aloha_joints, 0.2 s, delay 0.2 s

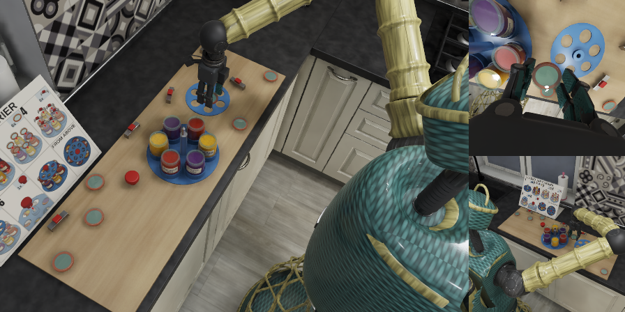R joints 130 42 45 114 -68 -66 50, 678 -208 1051, 0 0 -100, 10 -100 0, 51. Torso joints 677. Base. Camera 233 544 2036, 22 -51 -83, -84 -54 11
[2.277, 0.730, 0.778, 1.982, -1.185, -1.149, 0.866, 0.46, 0.677, 0.000, 0.000, 0.000]

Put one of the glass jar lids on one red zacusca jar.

[2.239, 0.608, 0.829, 1.991, -1.164, -1.096, 0.984, 0.37, 0.678, 0.000, 0.000, 0.000]
